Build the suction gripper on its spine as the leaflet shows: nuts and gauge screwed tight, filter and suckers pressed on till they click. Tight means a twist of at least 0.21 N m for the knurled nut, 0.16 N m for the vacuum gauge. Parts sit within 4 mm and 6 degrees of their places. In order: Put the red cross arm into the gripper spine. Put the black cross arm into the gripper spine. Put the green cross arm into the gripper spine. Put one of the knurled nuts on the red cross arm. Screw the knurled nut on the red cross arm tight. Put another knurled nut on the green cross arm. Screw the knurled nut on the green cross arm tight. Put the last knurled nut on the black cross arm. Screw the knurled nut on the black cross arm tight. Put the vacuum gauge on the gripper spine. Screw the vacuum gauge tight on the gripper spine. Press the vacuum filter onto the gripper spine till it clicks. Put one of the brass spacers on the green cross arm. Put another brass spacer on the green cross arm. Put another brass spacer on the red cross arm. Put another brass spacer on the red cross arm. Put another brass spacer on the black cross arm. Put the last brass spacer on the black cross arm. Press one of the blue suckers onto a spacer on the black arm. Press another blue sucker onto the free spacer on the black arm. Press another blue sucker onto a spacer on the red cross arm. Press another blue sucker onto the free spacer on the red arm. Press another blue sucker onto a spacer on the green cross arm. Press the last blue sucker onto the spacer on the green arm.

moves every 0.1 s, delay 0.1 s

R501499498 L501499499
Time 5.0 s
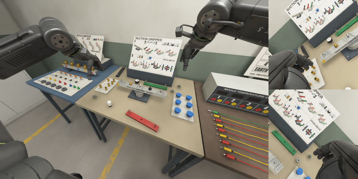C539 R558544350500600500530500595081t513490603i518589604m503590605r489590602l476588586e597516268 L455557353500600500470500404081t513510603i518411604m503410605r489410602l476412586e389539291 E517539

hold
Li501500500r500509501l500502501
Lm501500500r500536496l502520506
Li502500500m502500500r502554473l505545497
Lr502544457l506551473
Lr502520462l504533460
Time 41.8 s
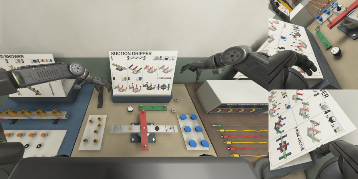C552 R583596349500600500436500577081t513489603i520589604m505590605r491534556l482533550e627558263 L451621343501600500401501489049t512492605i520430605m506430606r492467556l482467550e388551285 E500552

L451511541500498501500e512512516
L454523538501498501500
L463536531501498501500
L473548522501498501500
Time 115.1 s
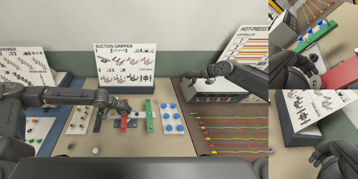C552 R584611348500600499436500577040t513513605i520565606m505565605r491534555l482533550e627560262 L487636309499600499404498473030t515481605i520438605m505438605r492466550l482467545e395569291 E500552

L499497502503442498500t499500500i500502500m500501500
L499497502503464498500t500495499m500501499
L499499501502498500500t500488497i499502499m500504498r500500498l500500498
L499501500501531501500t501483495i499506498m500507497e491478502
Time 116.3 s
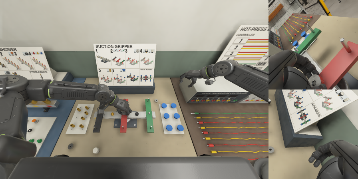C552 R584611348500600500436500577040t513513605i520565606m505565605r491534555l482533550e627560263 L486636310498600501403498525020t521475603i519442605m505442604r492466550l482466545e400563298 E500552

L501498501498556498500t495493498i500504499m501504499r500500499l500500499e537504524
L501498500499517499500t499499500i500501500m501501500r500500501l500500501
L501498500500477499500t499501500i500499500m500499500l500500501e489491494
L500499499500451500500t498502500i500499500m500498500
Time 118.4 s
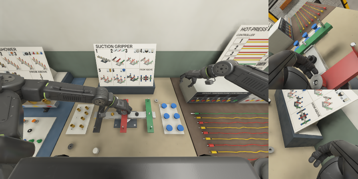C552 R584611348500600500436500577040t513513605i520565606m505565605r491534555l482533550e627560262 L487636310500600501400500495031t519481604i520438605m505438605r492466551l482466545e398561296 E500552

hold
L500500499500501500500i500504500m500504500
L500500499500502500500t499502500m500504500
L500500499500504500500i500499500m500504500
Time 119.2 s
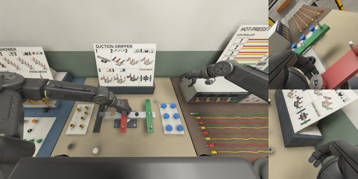C552 R584611348500600500436500577040t513513605i520565606m505565605r491534555l482533550e627560262 L487636310500600500400500501024t513479604i520442605m505443605r492466555l482467550e398560296 E500552

L499499498500512500500t501484496i499508498m500507498
L499499499500512500500t501481494i499510497m500509497r500500498l500500498
L500499498500512500500t501479493i499511497m500510496r500500498
L500500498500512500500t500477491i498513496m500511495r500500498l500500498
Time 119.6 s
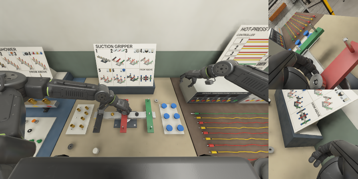C552 R584611348500600499436500577040t513513605i520565606m505565605r491534555l482533550e627560262 L486636310500600500401500515022t514478604i520443605m505444605r492466552l482467547e399560297 E500552

L499499498500513500500t500474490i498514496m500512495r500500498l500499498
L499499497500511500500t499471488i498515495m500513494r500500498
L499499497500508500500l500499498
L499499497500506500500t497472488r499499498
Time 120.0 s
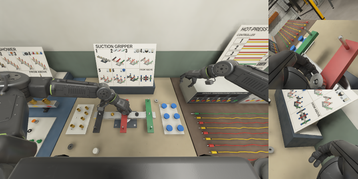C552 R584611347500600499436500577040t513513605i520565606m505565605r491534555l482533550e627560262 L486636310500600500404500527022t517477604i519442605m504444604r492466549l482466545e400561298 E500552

L499499497500505500500e504500503
L499499498500499500500
hold
Lt495472489i499516495r500499499l500499499
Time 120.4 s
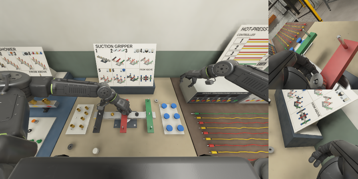C552 R584611347500600499436500577040t513513605i520565606m505565605r491534555l482533550e627560262 L487636310500600500405500530021t517477604i519442605m504444604r491466548l482466544e401561298 E500552

hold
Lt494472488
L499499498500501500500
L499499497500504500500
L499499496500507500500
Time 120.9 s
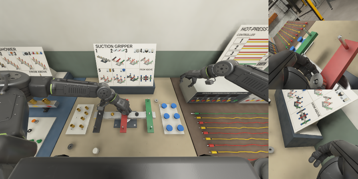C552 R584611347500600499436500577040t513513605i520565606m505565605r491534555l482533550e627560262 L486636310500600500404500528021t516477604i520442605m504444605r492465547l482465543e401561298 E500552

L499499495500510500500
L499499496500511500500t493472488r500499500
L499499496500511500500
L499499498500498500500
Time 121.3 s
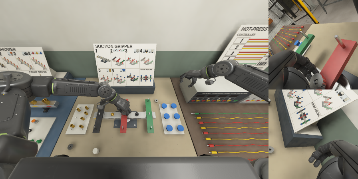C552 R584611347500600499436500577040t513513605i520565606m505565605r491534555l482533550e627560261 L486636310501600501407500538021t516477604i520442605m504444604r492464547l482465543e401562298 E500552

hold
Lt492472488m501513495
hold
hold
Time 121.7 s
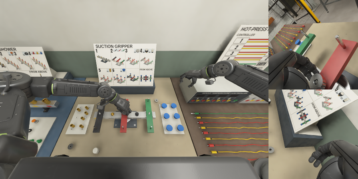C552 R584611347500600500436500577040t513513605i520565606m505565605r491534555l482533550e627560262 L486636310501600501406501534021t514477604i521443605m504444605r492464547l482465543e401562298 E500552

Lt495480493i498511497m500510496
L499498498t498494498i499503499m500503499
Lt500501500i500499500m500499500
Lt500501500i500499500m500498500
Lt500501500i500498500m500498500
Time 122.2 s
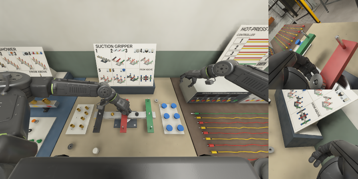C552 R584611348500600500436500577040t513513605i520565606m505565605r491534555l482533550e627560262 L486636310501600501406500534024t514479604i520441605m504443605r492464547l482465543e401562298 E500552

Lt500502500i500498500m500498500
Lt499506500i500495500m500495500r500500501l500500501
Li500497500m501494500r500501503l500501503
Lm501497500l501503504
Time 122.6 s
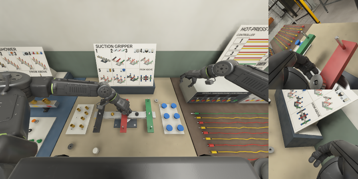C552 R584611348500600500436500577040t513513605i520565606m505565605r491534555l482533550e627560262 L486635310501600500406500535033t514483604i520437605m504438605r492464547l482465543e401562298 E500552

Lt499501500r500502505l500501503
Lr500500504
Lr500500503l500500501
L500496499t499503500i500497500m500497500r500500502l500500501
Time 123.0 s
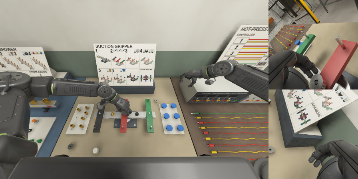C552 R584611348500600500436500577040t513513605i520565606m505565605r491534555l482533550e627560262 L486636310501600500406500535036t513485604i520437605m505436605r492466553l481466547e401562298 E500552

L500488499r500500502l500500501
L503479501500498500500m500498500l500500501
L510471505500495500500t500501500r500500501l501500501e505483505
L522470512500491500500l501500501
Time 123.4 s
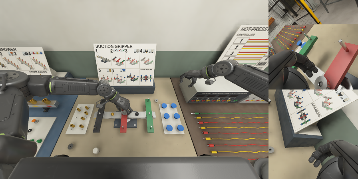C552 R584611348500600500436500577040t513513605i520565606m505565605r491534555l482533550e627560262 L487631310501600501406500534041t512488604i520434605m505434605r492466555l481467548e401560298 E500552

L536474521500488500500r500501501l500500501
L547482528500485500500l500500501
L554489532500483499500e546490527
L556495533500482499500e551492526
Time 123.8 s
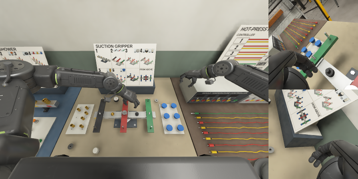C552 R584610348500600500436500577040t513513605i520565606m505565605r491534555l482533550e627560262 L499623318500600500402500520042t513488604i520434605m505434605r492466556l482467549e408555304 E500552

L557498534501481499500l500500501e557491524
L557500534501481500500
L557501534501480499500
L557503534501480499500
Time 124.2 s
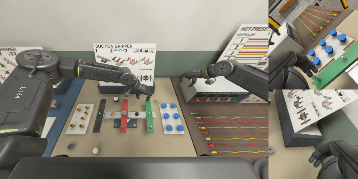C552 R584610348500600499436500577040t513513605i520565606m505565605r491534555l482533550e627560262 L518623329499600500400499499042t513488604i520434605m505434605r492467556l482467550e426551312 E500552

L557506534501480499500e564502509
L554515533501480499500
L551525531502480499500
L542538525502481499500e552534496
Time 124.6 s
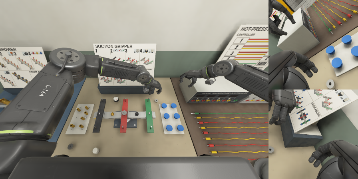C552 R584611348500600500436500577040t513513605i520565606m505565605r491534555l482533550e627560262 L537626341500600499403499477042t513488604i520434605m505434605r492467556l482467550e446552315 E500552

L531548519502482500500e541550492
L518553511501484500500e527558489
L508551505501487500500e514557486
L501544501501490499500e508549487
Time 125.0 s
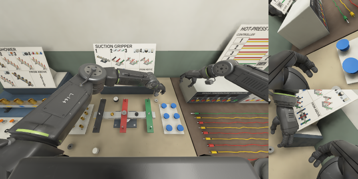C552 R583611348500600500436500577040t513513605i520565606m505565605r491534555l482533550e626560262 L547641347499600499409499458042t513488604i520434605m505434605r492467556l482467550e461566313 E500552

L498534500502493499500e504539488
L498523499e502529490
L498513499501498500500e503516494
Le502508497
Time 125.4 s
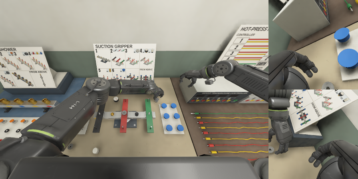C552 R584611348500600500436500577040t513513605i520565606m505565605r491534555l482533550e627560262 L548652347500600500413500451042t513488604i520434605m505434605r492467556l482467550e463580310 E500552

hold
hold
hold
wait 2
L498504497
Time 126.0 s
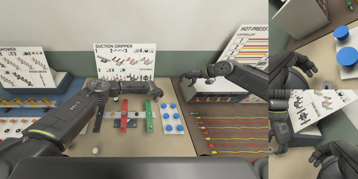C552 R584610348500600500436500577040t513513605i520565606m505565605r491534555l482533550e627560262 L548653347500600500413500451042t513488604i520434605m505434605r492467556l482467550e463581309 E500552

L498509497500499500500e502510495
L497515496e503518492
L498518497t500497500i500503500m500503500e504522489
L498518497t500495500i500505500m500505500e505521489
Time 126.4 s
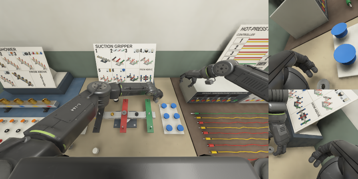C552 R584611348500600500436500577040t513513605i520565606m505565605r491534555l482533550e627560262 L547656347500600500413500450042t513488604i520434605m505434605r492467556l482467550e463584308 E500552

L498515498t500495500m500505500e505517491
L498509498t500496500i500505500m500505500
Lt500496500i500505500m500505500
Li500505500m500505500
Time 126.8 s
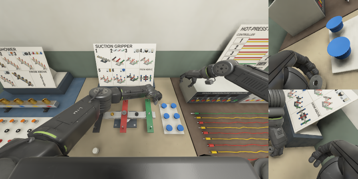C552 R584611348500600500436500577040t513513605i520565606m505565605r491534555l482533550e627560262 L547661347500600500413500450030t513483604i520440605m505440605r492467556l482467550e464590305 E500552

Lt500496500i500505500m500505500
Lt500501500i500503500m501500500
Lt500495499i499502499m500502499r500500499
Lt501489498i499504499m500504498r500500498l501500498
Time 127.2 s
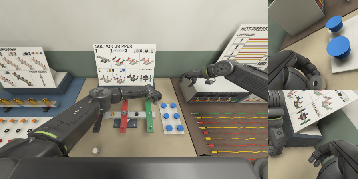C552 R584610348500600500436500577040t513513605i520565606m505565605r491534555l482533550e627560262 L547661347500600500413500450026t513482605i521443606m506443606r492467556l482467550e464590305 E500552

Lt501484496i499506498m499507497r500500497
hold
Li499508498m500508498r500500498l500500498
Lr500500498
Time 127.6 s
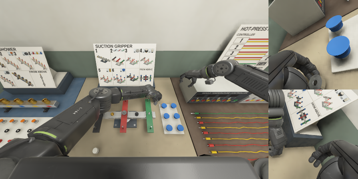C552 R584610348500600500436500577040t513513605i520565606m505565605r491534555l482533550e627560262 L547661347500600500413500450023t513479604i520443605m505443605r492467553l482467548e464590305 E500552

Lr500500498l500500498
Lr500500498l500500498
hold
Lr500500498l500499498
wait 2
L499491498r500499499l500499498e498500500
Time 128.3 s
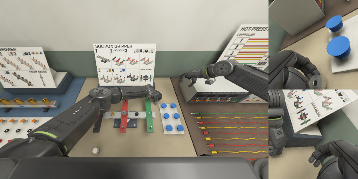C552 R584610348500600500436500577040t513513605i520565606m505565605r491534555l482533550e627560262 L547661347500600500413500450023t513479604i521444605m505444605r492467549l482466544e464590305 E500552

L499483498e494500501
L498471496500498500500e488496504
L496462493500495500500e483490508
L491454486500492500500r500499499
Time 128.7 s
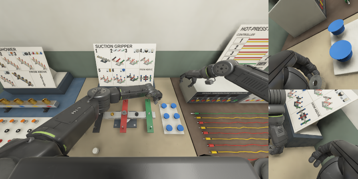C552 R584611348500600500436500577040t513513605i520565606m505565605r491534555l482533550e626560262 L547657346500600500414500450023t513480604i521444605m505444605r492466548l482465543e461590305 E500552

L486450477500490500500
L480451467500488500500
L476455458500487500500
L473460453500486500500r499499499e469492503
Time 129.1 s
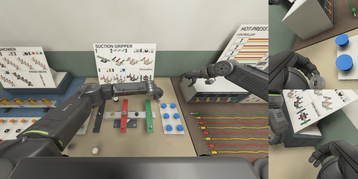C552 R584611348500600499436500577040t513513605i520565606m505565605r491534555l482533550e627560262 L543642340500600500419500441023t513480604i521444605m505444605r492465547l482465542e452586309 E500552

L471466449500486500500e473489503
L470471448499487501500e477484504
L471477448499488501500e483475507
L473486453499490501500e488470509
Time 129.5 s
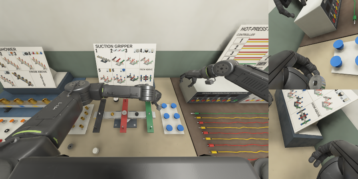C552 R584611348500600500436500577040t513513605i520565606m505565605r491534555l482533550e627560262 L534630325501600501430501429023t513480604i521444605m505444605r491464547l482465542e441583310 E500552

L477496460499492501500e495470509
L484506472499494501500e500478507
L490512484e503490503
L495511493e503497501
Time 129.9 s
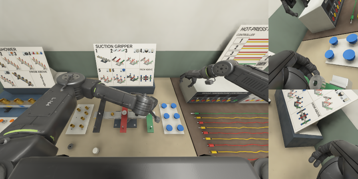C552 R584611348500600500436500577040t513513605i520565606m505565605r491534555l482533550e627560262 L527627311501600501437501422023t513480604i521444605m505444605r491464547l482465542e438574312 E500552

Le502500500
hold
hold
hold
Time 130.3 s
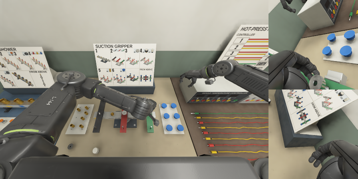C552 R584611348500600500436500577040t513513605i520565606m505565605r491534555l482533550e627560262 L526630310500600500439500421023t513480604i521444605m505444605r491464547l482465542e439573312 E500552

L499500499
hold
L499502499
L499504499
L499506499
L499507499
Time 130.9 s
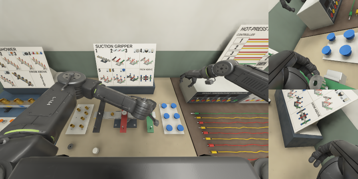C552 R584611348500600500436500577040t513513605i520565606m505565605r491534555l482533550e627560262 L526631310500600500439500421023t513480604i521444605m505444605r491464547l482465542e439574312 E500552

L499507498
L499506498
L499506499
L499506499
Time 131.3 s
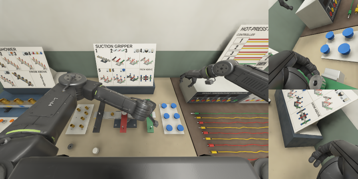C552 R584611348500600500436500577040t513513605i520565606m505565605r491534555l482533550e627560262 L526633310500600500438500421023t513480604i521444605m505444605r491464547l482465542e439575312 E500552

L499507499
L499507499
L499506499
hold
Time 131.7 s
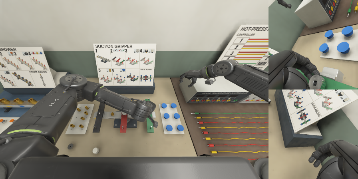C552 R584611348500600500436500577040t513513605i520565606m505565605r491534555l482533550e627560262 L526635310500600500438500421023t513480604i520444605m505444605r491464547l482465542e439577311 E500552

L499499499
hold
hold
hold
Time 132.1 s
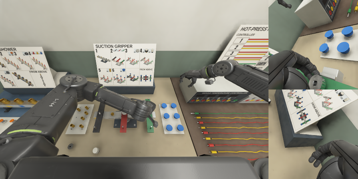C552 R584611348500600499436500577040t513513605i520565606m505565605r491534555l482533550e627560262 L526635310500600500438500421023t513480604i520444605m505444605r491464547l482465542e439577312 E500552

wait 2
L499500499500522500500t501487497i499506499
L499500498500545501500t501489498i499505499m500506498e481469505
L498500498500563501500t500491498i499504499m500505498
L498500497499568500500t500492498i499503499m500504498e502434510
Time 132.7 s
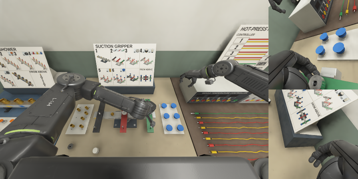C552 R584611348500600500436500577040t513513605i520565606m505565605r491534555l482533550e627560262 L526635310499600500424499435023t513480604i520444605m505444605r491464547l482465542e436574312 E500552

L498499498499559499500t500494499r500500501l500500501
L498498500499547498500e527439505
L499498502500537499500t502490498i499505499m500508498e517474502
L500498502500535499500t502488498i499506499m500509498
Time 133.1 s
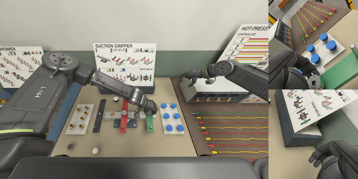C552 R584610347500600499436500577040t513513605i520565606m505565605r491534555l482533550e627560262 L525635309498600500400498500024t512479604i520444605m505442605r491464548l481465543e439552314 E500552

L500499501500544500500m500508498r500499499e493551498
L499499500499556500500t498489498m500506498
L498499499498566500500t497492498i499504499m500504499l500500499
L499500499498568499500t497495499i500503499m500503499e539530498
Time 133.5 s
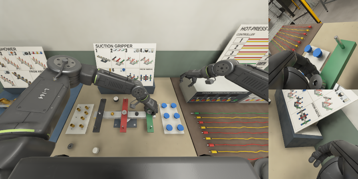C552 R584610348500600500436500577040t513513605i520565606m505565605r491534555l482533550e627560263 L526635310498600502411497546023t515479605i520443606m505444605r491464547l481465543e440561315 E500552

L499500499498551499500t499499500i500502500m500502500l501500500
L499502499498527499500t501501500i500501500m500501500l500500501
L498502499499491500500t501501500i499499500m500499500e495499500
L497502499500462500500t500502500i499499500m500498500
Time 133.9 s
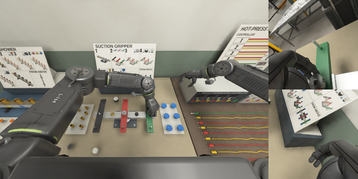C552 R584611348500600500436500577040t513513605i520565606m505565605r491534555l482533550e626560262 L525635310500600500454500589025t515480605i521442606m505444606r491463547l482465543e449569314 E500552

L497500499501442500500t500502500i500498500m500497500e463479501
L498500500501434500500t500503500i500497500m500497500
L499498499500440499500t500502500i500497499m500497499
L500498498500449498500e500453502
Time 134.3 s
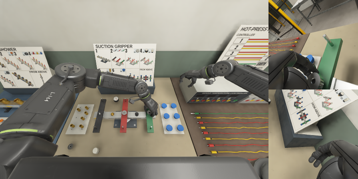C552 R584611348500600500436500577040t513513605i520565606m505565605r491534555l482533550e627560262 L525637310498600501416498554030t515483605i520439606m505440606r491463547l481465543e440564314 E500552

Re499501502 L499497496499458498500m500499500e496479499
Re499500503 L499499494499459498500t499500500i500499500r500502502l500500501e481521496
L499499496499450499500t498500500r500501503l501502503
L499499500501439498500t497495500i500504500m501504500r500502508l501502506
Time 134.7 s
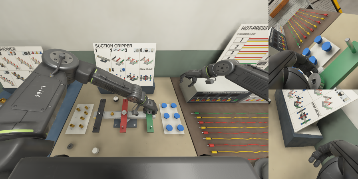C552 R584610348499600499436500577040t513513605i520565606m505565605r491534555l482533550e626560262 L525636309498600500400498503033t515484605i520438605m505438605r491464547l481465544e437555315 E500552

L500498503502432498500m501505500
L500497502502438498500i500505500m501500500e513552489
L500498501502458499500t500498499i499500500m500502499
L499499500502487499500t501492498i499502499m500504498r500500499l501500499
